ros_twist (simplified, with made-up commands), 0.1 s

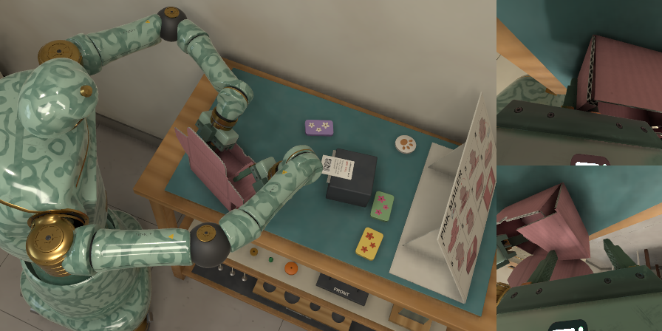R 538 -93 88, -59 11 -80, 32 -88 -36, 88. L 438 64 37, -49 -31 -82, 53 -85 1, 9. Base. Camera 437 -708 1358, 8 48 -87, 99 -14 1

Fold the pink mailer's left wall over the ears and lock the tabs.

right_twist: {linear: {x: -0.041, y: 0.059, z: -0.009}, angular: {x: -0.07, y: 0.14, z: 0.00}}
right_gripper: {position: 0.066}
left_twist: {linear: {x: 0.000, y: 0.000, z: 0.000}, angular: {x: 0.00, y: 0.00, z: 0.00}}
left_gripper: {position: 0.000}
cmd_vel: {linear: {x: 0.000, y: 0.000}, angular: {z: 0.00}}
